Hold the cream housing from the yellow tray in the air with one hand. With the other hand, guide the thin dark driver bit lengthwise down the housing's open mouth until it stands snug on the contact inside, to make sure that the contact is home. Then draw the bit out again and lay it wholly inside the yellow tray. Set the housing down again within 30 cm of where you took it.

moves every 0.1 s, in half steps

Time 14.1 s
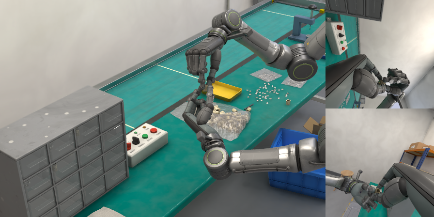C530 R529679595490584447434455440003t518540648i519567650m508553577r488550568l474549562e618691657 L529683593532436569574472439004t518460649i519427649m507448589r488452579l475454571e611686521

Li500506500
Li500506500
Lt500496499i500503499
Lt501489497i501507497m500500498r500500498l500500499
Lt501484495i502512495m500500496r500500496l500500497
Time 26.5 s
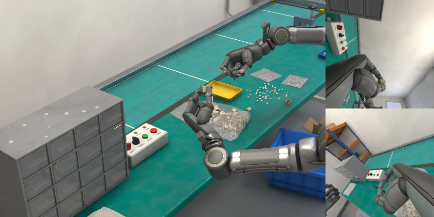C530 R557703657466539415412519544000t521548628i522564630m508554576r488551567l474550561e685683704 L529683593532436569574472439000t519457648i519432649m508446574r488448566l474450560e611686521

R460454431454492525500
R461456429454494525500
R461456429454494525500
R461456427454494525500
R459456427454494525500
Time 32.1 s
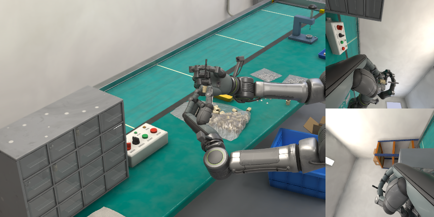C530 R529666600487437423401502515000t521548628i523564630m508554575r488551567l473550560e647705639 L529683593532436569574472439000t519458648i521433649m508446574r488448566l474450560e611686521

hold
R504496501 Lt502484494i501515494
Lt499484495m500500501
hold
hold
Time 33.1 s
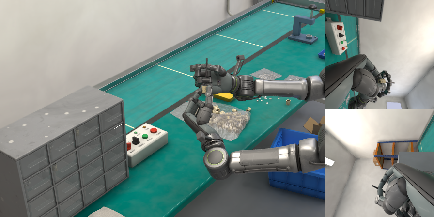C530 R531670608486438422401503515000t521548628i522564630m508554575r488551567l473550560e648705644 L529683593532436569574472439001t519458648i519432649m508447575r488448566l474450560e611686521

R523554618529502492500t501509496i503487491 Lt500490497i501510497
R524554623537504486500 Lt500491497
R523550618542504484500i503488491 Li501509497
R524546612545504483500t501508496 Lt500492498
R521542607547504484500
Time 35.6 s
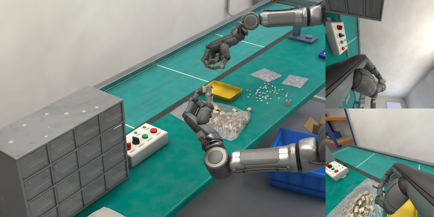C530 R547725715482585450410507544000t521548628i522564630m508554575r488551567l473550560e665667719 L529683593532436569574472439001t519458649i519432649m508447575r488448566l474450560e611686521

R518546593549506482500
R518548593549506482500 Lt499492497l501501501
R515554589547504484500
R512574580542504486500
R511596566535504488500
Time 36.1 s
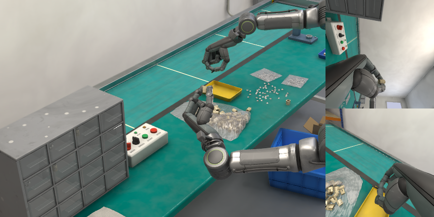C530 R550737735491597479412502548000t521548628i522564630m508554575r488551567l473550560e662669717 L529683593532436569574472439001t518458648i519432649m508447575r488448566l474451560e611686521

R510616542524502492500
R505620521515502495500
R505606504
R501584496
R502558494
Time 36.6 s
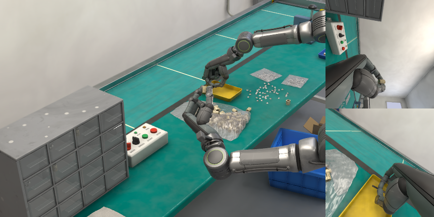C530 R551758740494599487413501549000t521548628i522564630m508554575r488551567l473550560e654677708 L529683593532436569574472439001t517458648i519432649m508447575r488448566l474451560e611686521

R501536496
R501520496
R503508499502500501500
hold
hold
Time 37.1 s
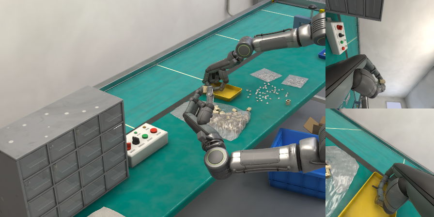C530 R550761740493599488413499549000t521548628i522564630m508554575r488551567l473550560e652679705 L529682593532436569574472439001t517458648i519432649m508447575r488448566l474451560e611686521

hold
hold
hold
R503506499
R503510499
hold
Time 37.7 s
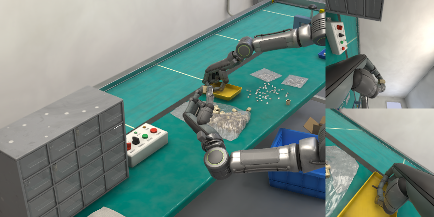C530 R550762740492599489413498549000t521547628i522564630m508554575r488551567l473550560e652679705 L529682593532436569574472439001t517458648i519432649m508447575r488448566l474451560e611686521

hold
hold
Rt500506498i502491494
Rt500502499i501497498
Rt500499500i500501500
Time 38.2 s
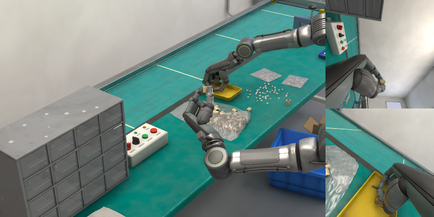C530 R550762740492599489413498549000t521547628i523563630m508554575r488551567l473550560e652679705 L529682593532436569574472439001t517458648i519432649m508447575r488448566l474451560e610685521

R501508496
Rt500499500i499502500 Lt501492498
Rt500499500i499503500
Rt500497500i499506501
Rt500493501i499512501m500498503r500498503l501498502
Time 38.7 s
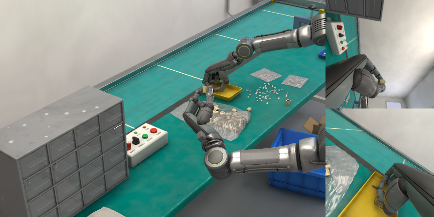C530 R550762740492599489413498549000t521544628i523563628m508554575r488551567l474549560e652679705 L529682593532436569574472439001t518458648i519432649m508447575r488448566l474451560e611686521

Rt500488500i498517501m500498505r500497504l500499504
Rt499484501i497523502m500499509r500498507l501497504
Rt499482500i497523501m500499508l501499506
Rt498481502i496527502m500500507r500500503l501500504
Rt499485500i496526502m500500503r500500502l501500504
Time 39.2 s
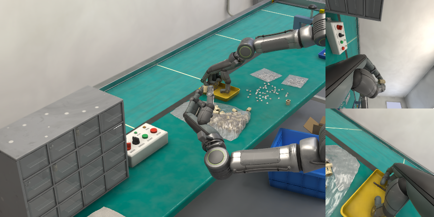C530 R551762739492599489413498549029t520522627i520587628m508551586r488548574l474547568e653680705 L529682593532436569574472439001t518458648i519432649m508447575r488448566l474451560e611685521

Rt499492500i496523502m500501502r500500502l500500502
Rt500502500i500501501m500501502r500500504l500499503
Rt499504501i500496501m500500501l500500501
Rt500508500i501490499m500500497r500500499l501500498
Rt500511499i502488498r500500496
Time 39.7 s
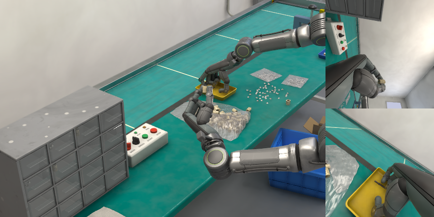C530 R550762740493599488413500549025t520526627i520585628m508552586r488548577l475547569e651679705 L529682593532436569574472439001t518458648i519432649m508447575r488448566l474451560e611686521

Ri501490498m500500496l501501497
Rt501508499i501493499m500500496r500500497l501501497
R501496496t500495503i499505503m500500504r500500502l500500502
R503482497t500493503l500500502
R503460497t500491503l500500502
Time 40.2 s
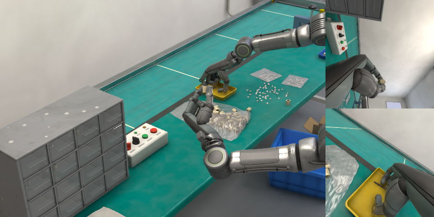C530 R550762740494599488413500549023t520527628i520584629m508552588r488548576l475547569e652679705 L529683593532436569574472439001t518458648i519432649m508447575r488448566l474451560e611686521

R503428497i500503500r500500502l500500502
R501396492499498502500t500499500i500501500r500500502
R497380469499492504500t500502499
R494378442496484505500
R489388412495478507500t500501500
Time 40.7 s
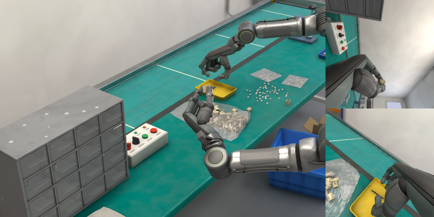C530 R550742735492599487411498545024t520527628i520585630m508552588r488548578l475547571e660674712 L529683593532436569574472439001t518458648i519432649m508447575r488448566l474451560e611686521

R486400392493472506500
R482412378493468508500
R481422371493464508500
R480426366492462510500
R480428366492462510500
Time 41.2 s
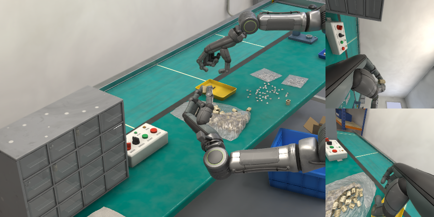C530 R546725711490598482403495524024t520527628i520585630m508552588r488548578l475547571e663672714 L529683593532436569574472439001t518458648i519432649m508447575r488448566l474451560e611686521

R481428364492464510500 Lt502491498
R479428364492464510500
R478426366491464512500
R478426366491462512500
R478426366493462512500
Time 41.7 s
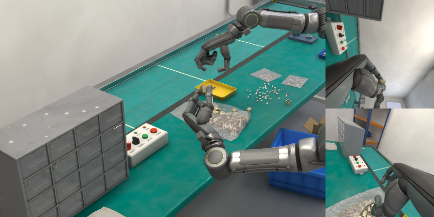C530 R542711684488596475401488500024t520527628i520585630m508552588r488548578l475547571e659675711 L529683593532436569574472439001t519458648i519432649m508447575r488448566l474451560e611686521

R478428366494462511500
R478428366492464510500
R478428366492464510500
R478426366492464510500
R478426366494464511500
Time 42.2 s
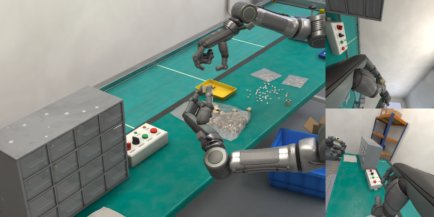C530 R538699660489594468404481479024t520527628i520585630m508552588r488548578l475547571e647680703 L529683593532436569574472439001t519458648i519432649m508447575r488448566l474451560e611686521

R480428368494464511500
R480428366494464511500
R480428368494464511500
R480426366492464510500
R480426366492464510500
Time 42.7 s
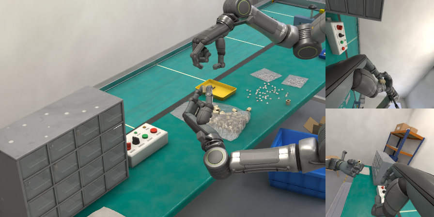C530 R533683631491592461415473455024t520527628i520585630m508552588r488548578l475547571e631684688 L529683593532436569574472439001t519458648i519432649m508447575r488448566l474451560e611686521

R480428368494464511500
R480428368494464511500
R479434370494464511500
R481466377495470509500
R484502389495478507500
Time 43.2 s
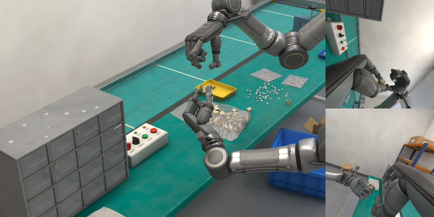C530 R529672605495590456430466438024t520527628i520585630m508552588r488548578l475547571e613684668 L529683593532436569574472439001t519458648i519432649m508447575r488448566l474451560e611686521

R492532415497486503500
R496544443
R499534468499498502500 Lt500491498
hold
R502506494
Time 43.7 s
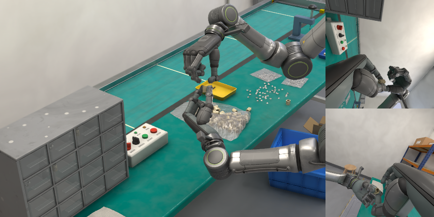C530 R528678596496589455433464435024t520527628i520585630m508552588r488548578l475547571e613688655 L529683593532436569574472439001t518458649i519432649m508447575r488448566l474451560e611686521

hold
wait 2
R501500496t500503500i500497500
R502504494498500499500t500505500i500495500
R501510492i500495500
R502512490i501495500
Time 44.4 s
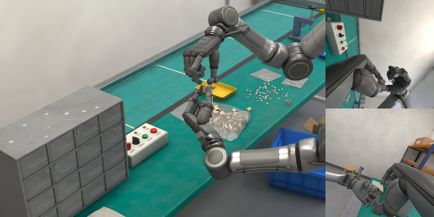C530 R528680595496589454433464436018t520531628i520581630m508552588r488548578l475547571e614688655 L529683593532436569574472439001t518458649i519432649m508447575r488448566l474451560e611686521

R502514488t501502500i501495500
R502514490i501495500
R502512490500500500500t500503500i500495500
R501510492t500503500i500495500
Rt500504500i500495500
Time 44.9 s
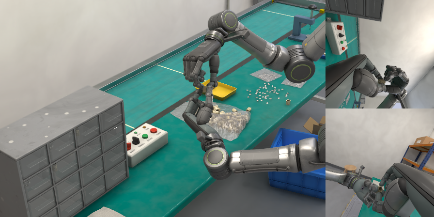C530 R528683593496589454433463436010t521534628i521573630m508552588r488548578l475547571e615689652 L529683593532436569574472439001t518458649i519432649m508447575r488448566l474451560e611686521

Rt500504500i501495500
Ri501495500
Rt500503500i500499500
Rt500503500i500501500
Rt500504499
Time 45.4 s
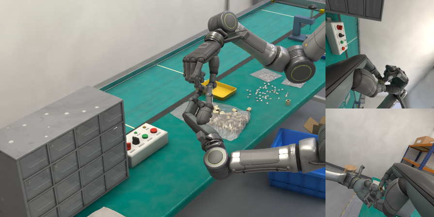C530 R528683593496589454433464436004t521539629i522570630m508552588r488548578l475547571e615690652 L529683593532436569574472439001t518458649i519432649m508447575r488448566l474451560e611686521

Rt500501499i500497499
Rt501503498i501494497m500500498r500500498l500500499
Rt501506497i502491496m500500496r500500496l501500497
Rt501507497
Rt501507497i501492497m500500496r500500496l501501497 Lt501495499i501504499
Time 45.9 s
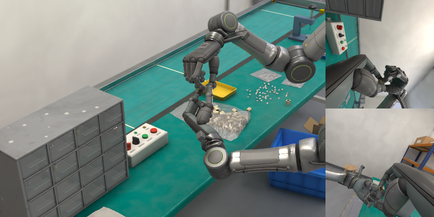C530 R528683593496589454433464436002t521540628i523568629m508552585r488548575l475547568e615690652 L529683593532436569574472439001t517458649i519432649m508447575r488448566l474451560e611686521

Rm500500496r500500497l501501497 Lt501500500i500499500
Rm500500496r500500497 Lt500501500
Rm500500496r500501497l500500497
Li500499500
Ri501493496m500500497r499501497l500500497 Lt500501500
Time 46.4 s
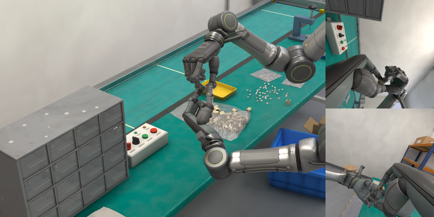C530 R528683593496589454433464436002t521540628i522567630m508552579r489549570l475548564e615690652 L529683593532436569574472439004t517460649i519430649m508446575r488448566l474451560e611686521

Rm500500497r499501497l500501498 Lt500505500i499495500r500500501l500500501
Lt501509499i499492500m500499504r500501502l500501502
Rm500501498r500501498l500501499 Lt501507499m500502508r500503507l501502506
Lt500503499m500501505r500502504l501501504
Lm499501507r500502507l501501506
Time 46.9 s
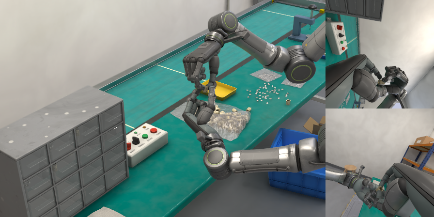C530 R528683593496589454433464436003t521540628i522567630m508553575r488550567l474549561e615690652 L529683593532436569574472439015t518468648i518422649m508448581r488451572l474452565e611686521

Rr500502499 Lm499500507r500501506l501501505
R504490501
R503478508
R504464517 Lm500500501r500500501l500500501
R505452521
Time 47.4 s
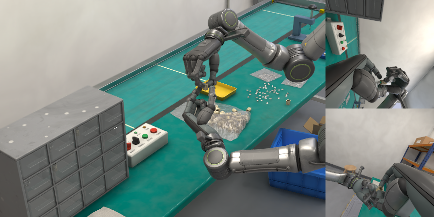C530 R528681594496589454433464436003t521540628i522567630m508553575r488552566l474549561e614689654 L529683593532436569574472439015t518468648i518421649m507448588r488452578l475453570e611686521

R506456519
R504468512
hold
hold
hold
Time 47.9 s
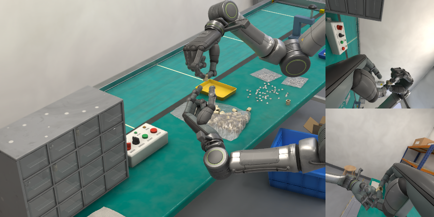C530 R528675597496589454433464436003t521540628i522567630m508553575r488552566l474549561e612686658 L529683593532436569574472439015t518468648i518421649m507448588r488452578l474453571e611686521

hold
R503482514
R506470534501504498500
R513478567503514497500
R519502595507524494500
R525530614508532490500
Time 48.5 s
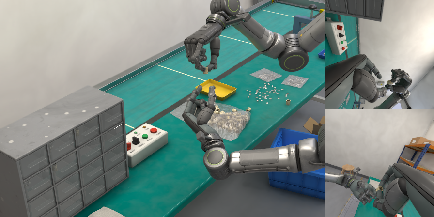C530 R529673606495589456428466439003t521540628i522567630m508553575r488552566l474549561e613684667 L529683593532436569574472439015t518468648i518421649m507448588r488452578l474453571e611686521

R528548622511536489500
R528556624511536489500
R528558622511538489500
R527558621511538489500
R528560622511538489500
